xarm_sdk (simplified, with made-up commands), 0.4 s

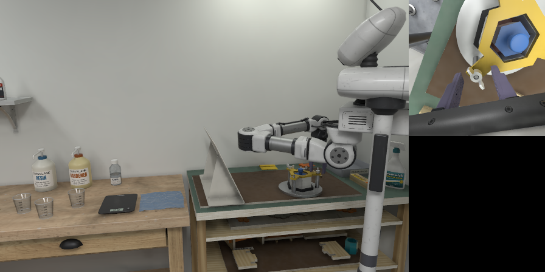R 370 -285 939, 0 0 -100, 99 -15 0, 48. Base. Camera 90 1214 1416, 50 -84 -21, -86 -51 -3
arm.set_servo_cartesian([369.5, -285.5, 938.8, -179.9, -0.1, 81.2])
arm.set_gripper_position(372)
base.move(0.0, 0.0, 0.0)

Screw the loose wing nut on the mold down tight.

arm.set_servo_cartesian([343.4, -310.2, 941.4, -179.9, -0.1, 85.8])
